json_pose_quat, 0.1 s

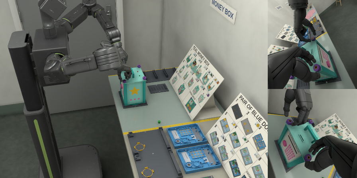R 413 -71 198, -1 -1 -100, 90 44 -2, 26, tips 12 19 105, 20 58 105, 5 58 105, -8 33 50, -18 32 46. L 414 69 197, 0 2 -100, -34 94 2, 27, tips 12 -19 105, 20 -59 106, 5 -58 105, -8 -33 50, -18 -33 45. Base. Camera 198 -1426 1092, 16 80 -58, 98 -21 -2
{"right": {"position": [0.413, -0.071, 0.198], "rotation": [0.002, -0.528, -0.849, 0.010], "gripper": 0.026, "thumb": [0.012, 0.019, 0.105], "index": [0.020, 0.058, 0.105], "middle": [0.005, 0.058, 0.105], "ring": [-0.008, 0.033, 0.050], "little": [-0.018, 0.032, 0.046]}, "left": {"position": [0.414, 0.069, 0.197], "rotation": [0.001, -0.173, 0.985, 0.010], "gripper": 0.027, "thumb": [0.012, -0.019, 0.105], "index": [0.020, -0.059, 0.106], "middle": [0.005, -0.058, 0.105], "ring": [-0.008, -0.033, 0.050], "little": [-0.018, -0.033, 0.045]}, "base": [0.000, 0.000, 0.000]}

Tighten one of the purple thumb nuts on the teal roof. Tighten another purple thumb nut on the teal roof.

{"right": {"position": [0.414, -0.073, 0.194], "rotation": [0.003, -0.334, -0.943, 0.003], "gripper": 0.028, "index": [0.020, 0.059, 0.105], "middle": [0.005, 0.059, 0.105], "ring": [-0.009, 0.034, 0.054], "little": [-0.018, 0.033, 0.048]}, "left": {"position": [0.414, 0.066, 0.194], "rotation": [0.000, -0.377, 0.926, 0.004], "gripper": 0.029, "thumb": [0.012, -0.018, 0.105], "index": [0.020, -0.061, 0.105], "middle": [0.005, -0.059, 0.105], "ring": [-0.008, -0.034, 0.053], "little": [-0.018, -0.033, 0.047]}}
